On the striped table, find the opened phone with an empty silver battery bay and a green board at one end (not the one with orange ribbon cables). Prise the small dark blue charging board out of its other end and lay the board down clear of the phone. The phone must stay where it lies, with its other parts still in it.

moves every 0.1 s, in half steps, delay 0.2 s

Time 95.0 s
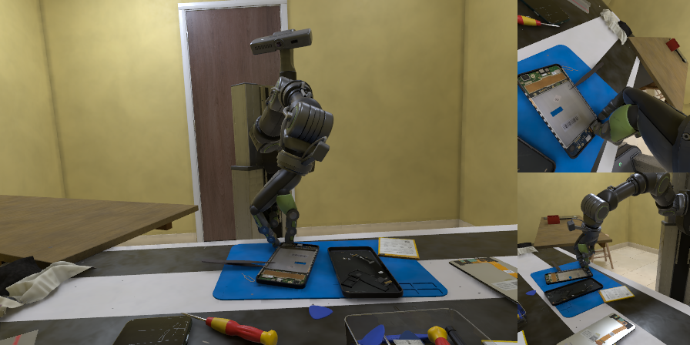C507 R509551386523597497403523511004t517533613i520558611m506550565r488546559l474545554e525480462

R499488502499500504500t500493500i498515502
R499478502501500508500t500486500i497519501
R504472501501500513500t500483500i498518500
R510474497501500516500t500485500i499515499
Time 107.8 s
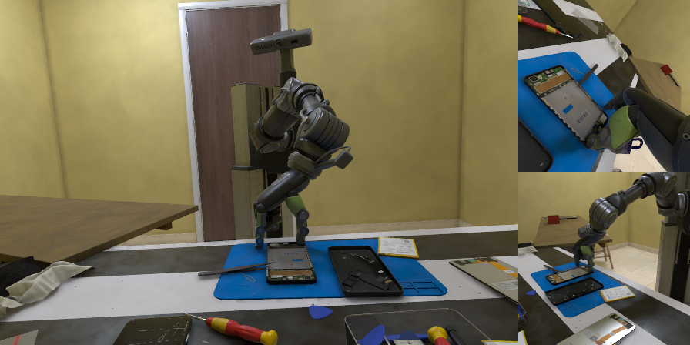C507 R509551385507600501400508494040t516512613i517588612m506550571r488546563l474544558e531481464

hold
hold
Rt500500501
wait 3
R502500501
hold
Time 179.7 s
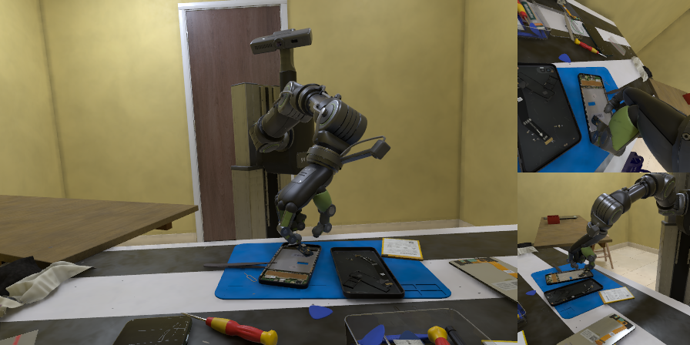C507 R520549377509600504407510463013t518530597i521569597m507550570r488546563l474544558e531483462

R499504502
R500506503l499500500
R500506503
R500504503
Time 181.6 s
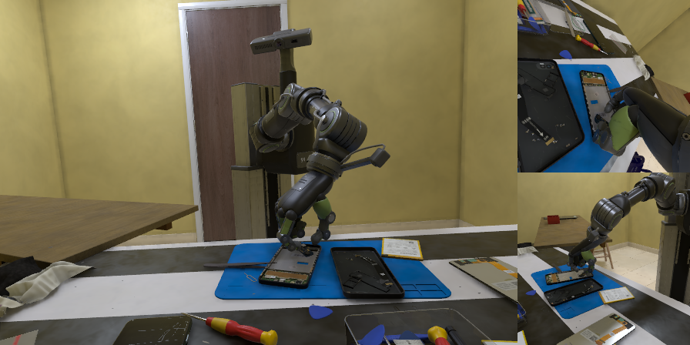C507 R520552376509600504407510465012t518532598i521570597m506550571r488546564l474544558e531485462

R500506503
R500504503
R500504503
R500504503
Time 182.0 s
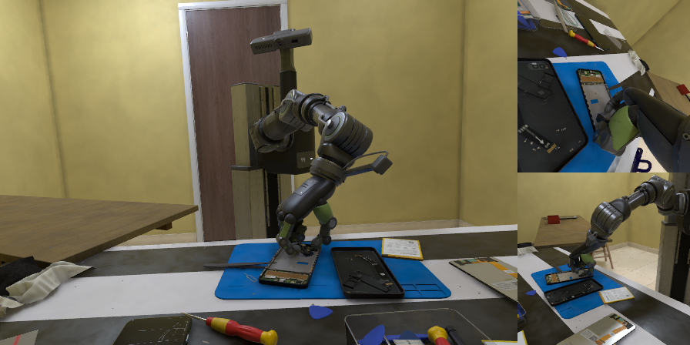C507 R519554377507600503404508472012t518532598i521570597m506550571r488546564l474544558e531489461

hold
hold
hold
hold
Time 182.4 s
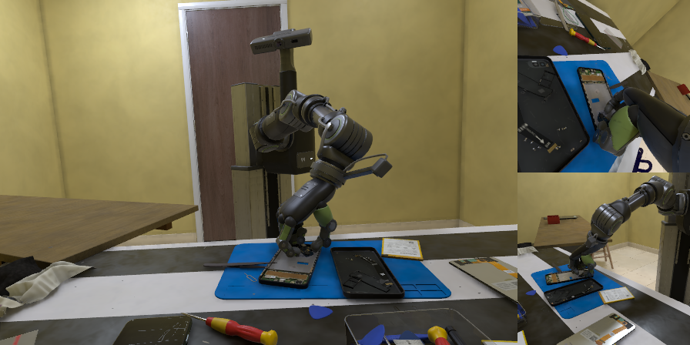C507 R519555377507600503404508472012t518532597i521570597m506550571r488546564l474544558e531489460

R499498502498500503500t500505500i500495500
R499500502497500505500
R499500502498500506500t500504500i500495499
Ri501495499
Ri501495499
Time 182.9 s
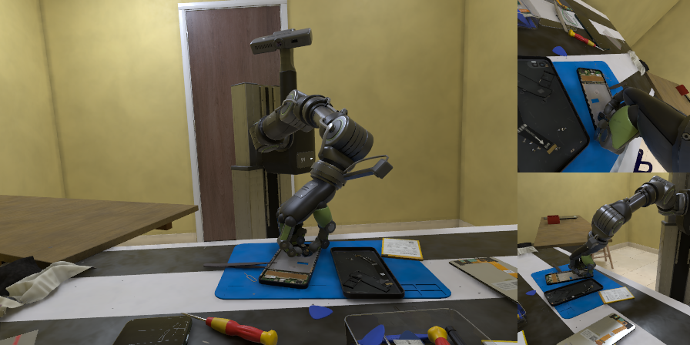C507 R519555377505600502404505472006t518536597i521566598m506550571r488546564l474544558e532489461

Rt500498500i500499500
Rt500500499i500499499m500500499r500500499
Rt500501498i500498499m500499497r500500497l501500498
R500498503t500503498i500497498
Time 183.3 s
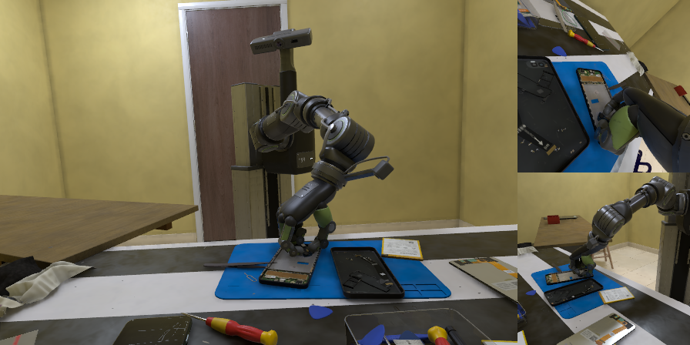C507 R519555377504600502404504472005t519535597i521563597m506550571r488546564l474544558e532490461

Rm500500497
Rm500500497r500500498l500500498
Rr500500498
Rt501502499m500500498r500500498l500500498
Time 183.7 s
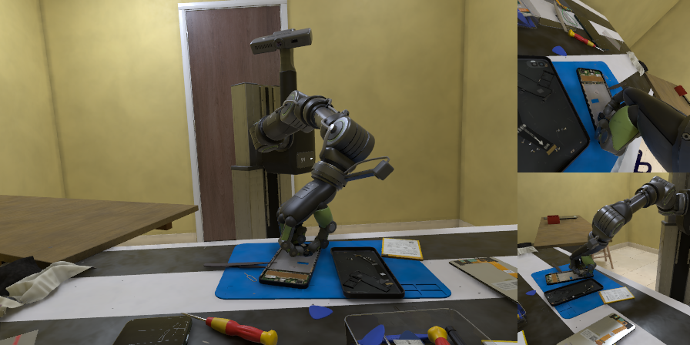C507 R519555377504600502404504472004t518535597i521563596m506549568r488546561l475544556e532490461

Rm500500498r500500498
hold
hold
hold
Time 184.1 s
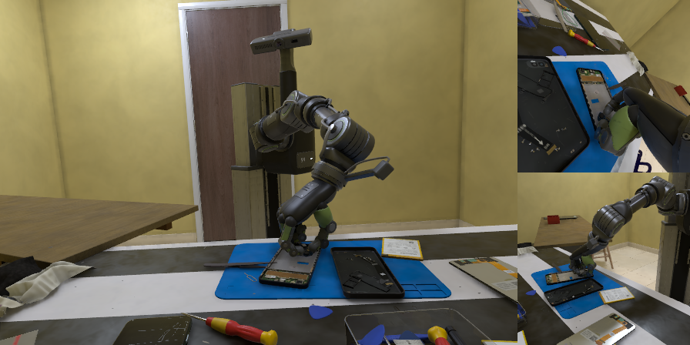C507 R519555377504600502404504472004t519535597i521562596m507549565r488546559l474544554e532490461

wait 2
R500496503496500499500
R499496502492500501500
R500494500489500505500
R501494498489500505500
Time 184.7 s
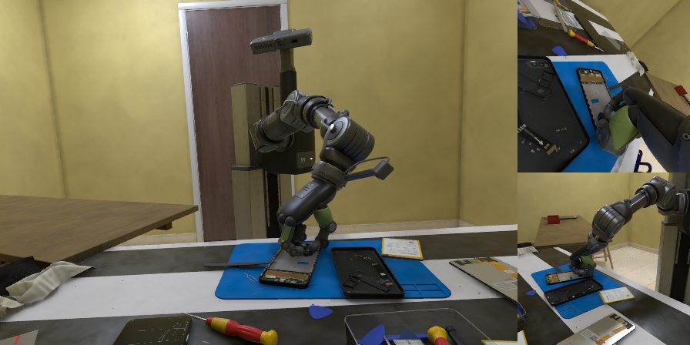C507 R519555377504600502404504472004t519535597i521562596m507549564r488546558l474544554e533489461

R502494497488500504500t500503499i500498500m500501500r500501499l500501499
R501494496488500504500i500498500
R502494494
R500496493t499503502i500496500m500500507r500499506l500500505
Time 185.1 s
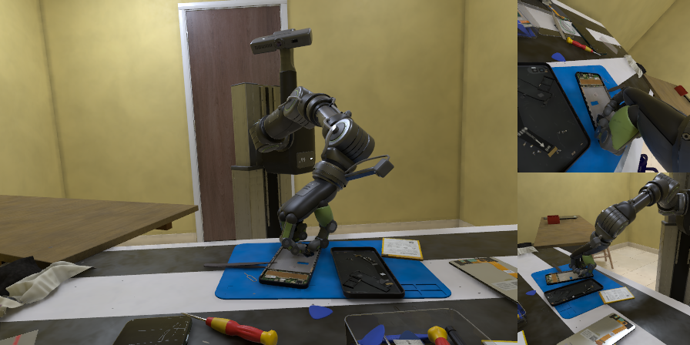C507 R519554376502600495404500472002t519537596i522560595m507549564r488546558l474544554e535487463

R499496492
R497494493t499503501m500500505
Rt500505500i500499499
Rt500505499
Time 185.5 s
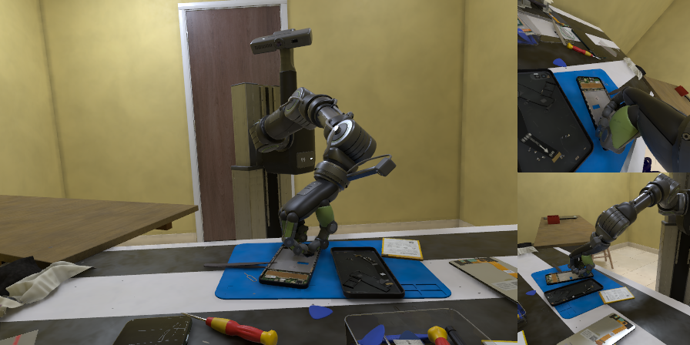C507 R519554374500600490404498472000t518540597i522557596m507549569r488546562l474544557e535488463

Rt500502499
R500494503t500498500i500502500
R500490503t500489501i498511502
R501488506501500498500t500481501i497520503
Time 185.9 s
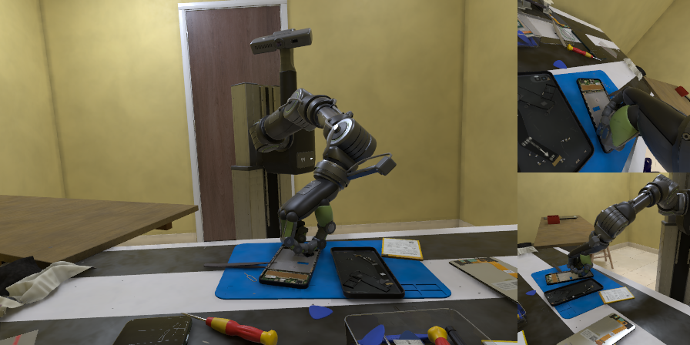C507 R519553373500600490404498472000t518543597i522557595m507550571r488546563l474544558e535488462

R501490508504500498500t500482501i497520502
R505492511506500499500t500487499
R506490512506500499500t500493499
R506490512506500499500
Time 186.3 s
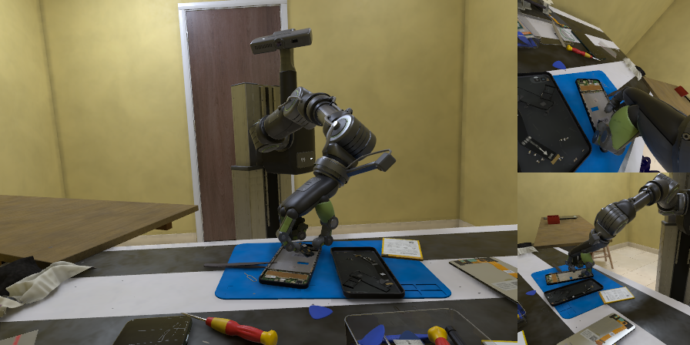C507 R519552374501600492404499472018t518528598i520574598m507550571r488546563l474544558e535487463

R505490513507500497500
R504492512507500497500
R504492512507500497500
R506492512507500497500
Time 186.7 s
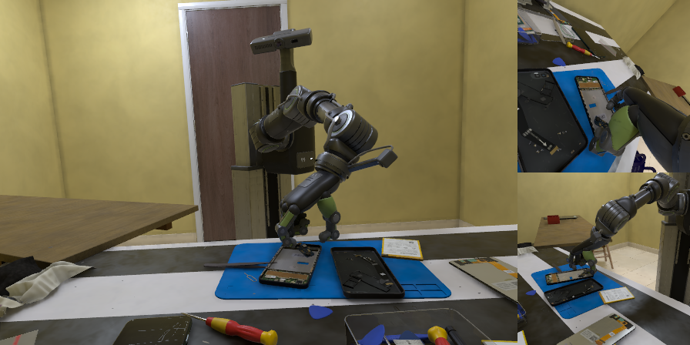C507 R520550376502600496404501472027t518521597i519580598m507550571r488546563l474544558e535486463

R506490512
R503492510504500498500
hold
hold
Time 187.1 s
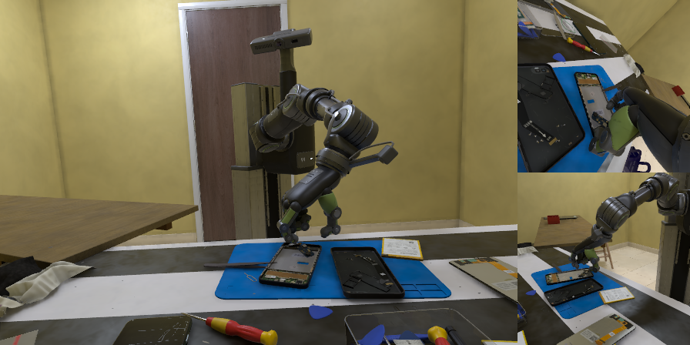C507 R522549378504600500404504472027t518521597i519580598m507550571r488546563l474544558e534485463

hold
hold
R498500503500502500500t500503500i500496500
R496502502t500509500i501491499
R494504501500504500500t500506500i500499499
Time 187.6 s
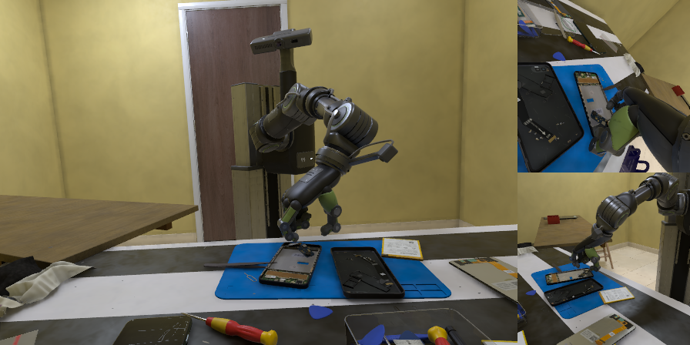C507 R522549378504600501404505472027t518521597i519580598m507550571r488546563l474544558e534485463

R494504501t501503499i501498499m500500498r500500498l500500499
R494502501500504497500t501500500i500496500m499500500r500501500l500499500
R496500499t500501500i500496500m500500501r500500501
R496502499500504497500t500502500i500496500m500500501r500500501
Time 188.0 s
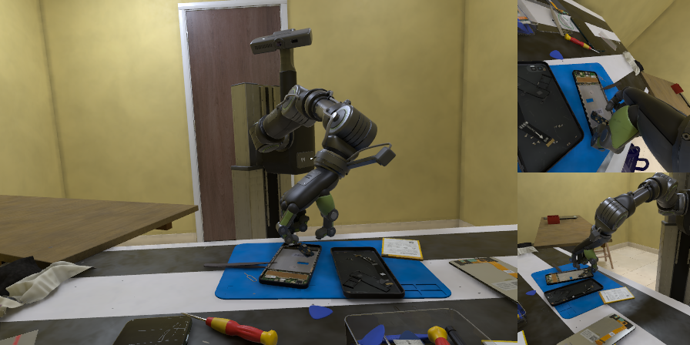C507 R521550378505600501404505474019t518527597i520575597m507550570r488546563l474544558e533486462

R497504500t500504500
R496504502t500503500i500500501
R496502502500502500500t500501500i500498500m500500499r500500499l500501499
R496502502i500499500m500501500r501500500l500501500
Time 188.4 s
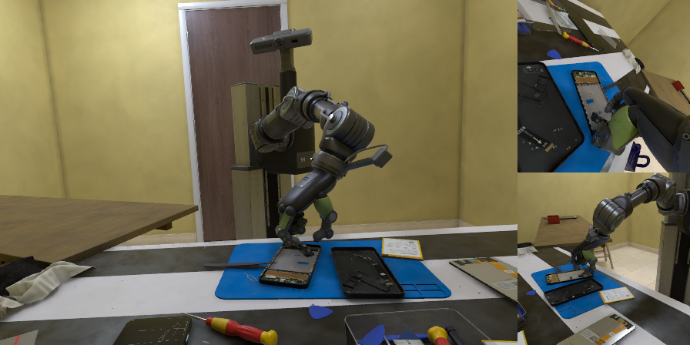C507 R520551378506600501403507476014t519530597i520571597m506550571r488546564l474543558e532487462

R499502502500502500500i500498499m500501500r501500500
R499502502t500503499i500497499m500500498r500500499l500500499
R500502503t500501500i500499500m500499500r499500500l500499500
Ri500501500
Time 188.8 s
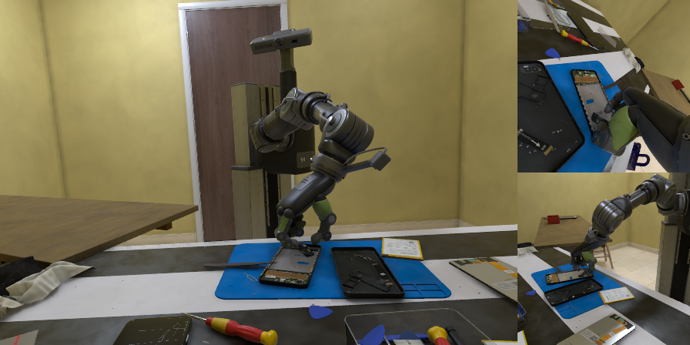C507 R519552378506600501403507478013t519530597i520569597m506550570r489546563l474544558e532488461

Rm500500501r500500501l500500501
Ri500501500
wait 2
R500502500
R501508498
R500510500
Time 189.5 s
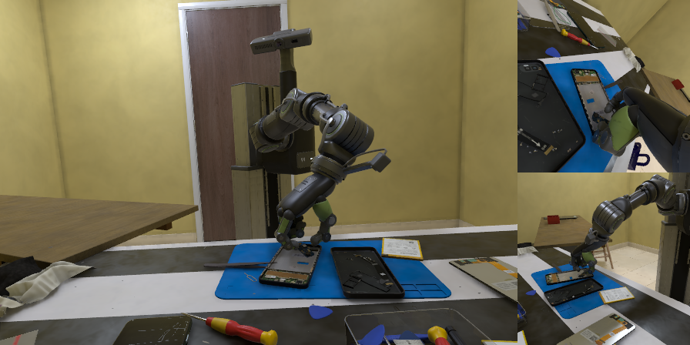C507 R519552378506600501403507478012t519531597i521570597m506550570r488546564l474544558e532488461

R500508503
R500506503
R500504503
hold
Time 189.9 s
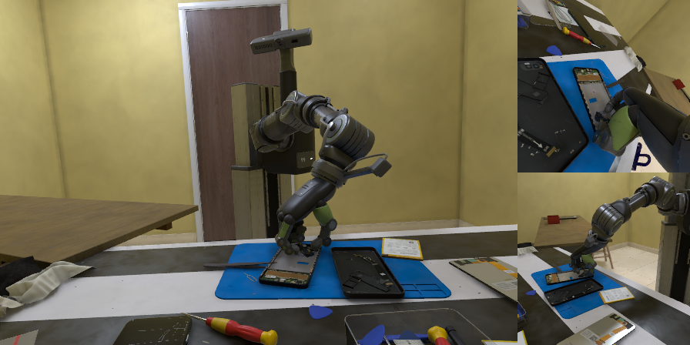C507 R519554377506600501403507478012t519531597i521570597m506550570r488546564l474544558e532490461

hold
hold
Rt500504501i501496500
R500500503499500502500
Ri501496500
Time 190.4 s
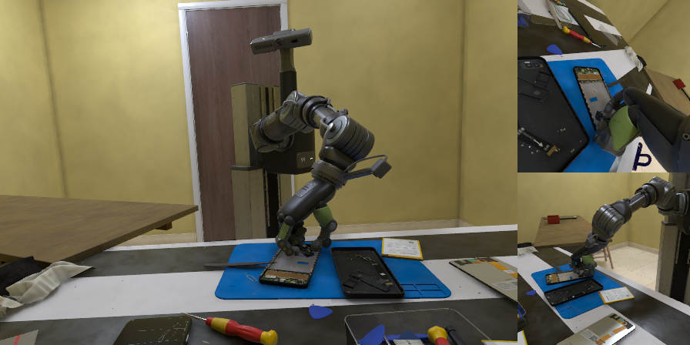C507 R519555377507600501403507478012t519532596i521569597m506550570r488546564l474544558e532490461

Ri500495500
Rt499501500i500495499
Rt500499500i500500499
R499502502t500500499i500498498r500500499l500500499
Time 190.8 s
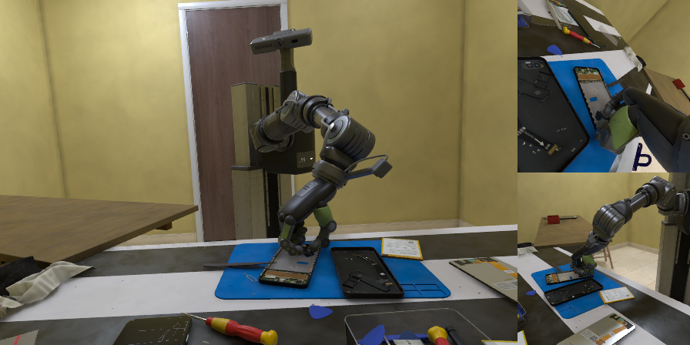C507 R520555378506600501403506478006t519535597i521565597m506550570r488546564l474544558e532490461

Rt501502498i501497498m500500497r500500497l500500498
Rl501500498
Rt500503499i500496499l501500498
Rm500500497r500500498l501500498
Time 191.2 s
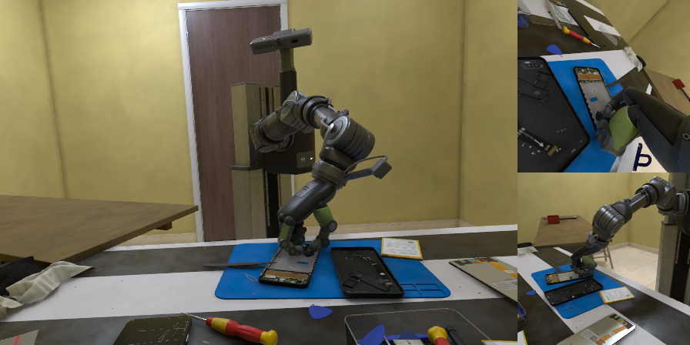C507 R519555378506600501403506478006t519535596i522564596m506550569r488546562l474544557e532490461

Rr500500498l500500498
Rm500500497r500500498l500500498
Rr500500498l500500498
hold
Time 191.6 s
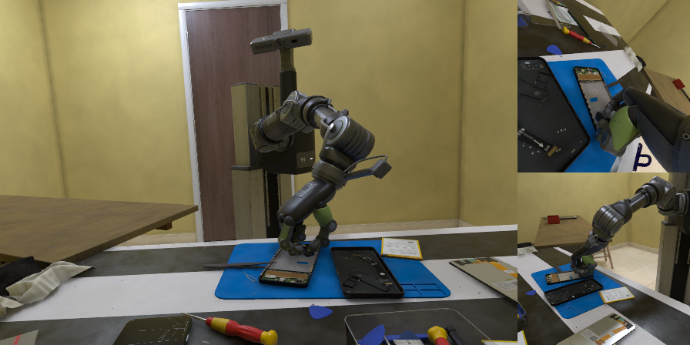C507 R519555377506600501403506478006t518534596i521563597m506550565r488546559l475544554e532490461

Rm500500498r500501498
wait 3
R502498501
R502496501
R500494503
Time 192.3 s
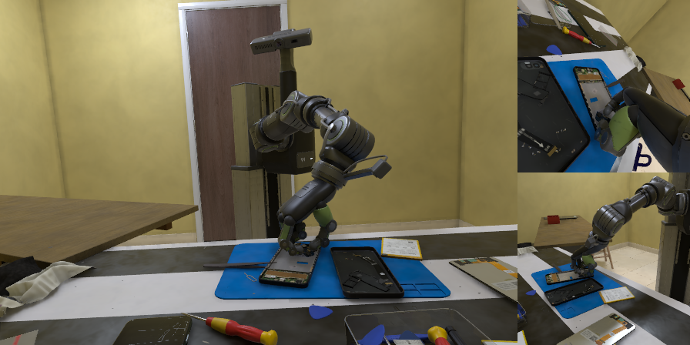C507 R519555378506600501403506478006t518534596i521563597m507550562r488547557l475544553e532490461

hold
R500494503
hold
hold
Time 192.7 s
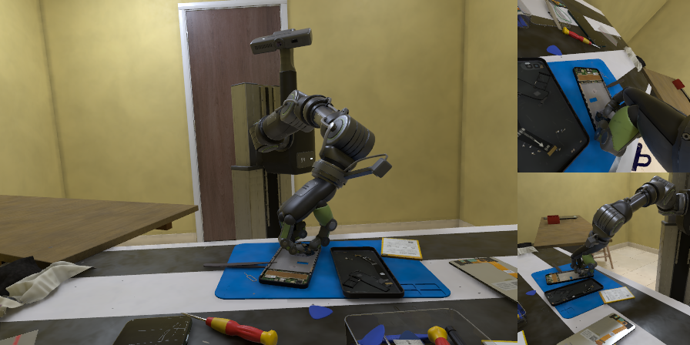C507 R519554378506600501403506478006t518534597i521563597m507550562r488547557l475544553e532489461

Rt501504498l500501499
hold
hold
hold
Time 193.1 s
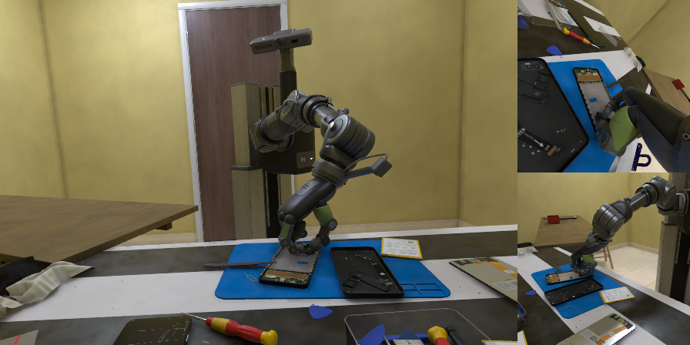C507 R519554378506600501403506478006t518534597i521563597m507550562r488547557l475545552e532489461

hold
hold
hold
hold
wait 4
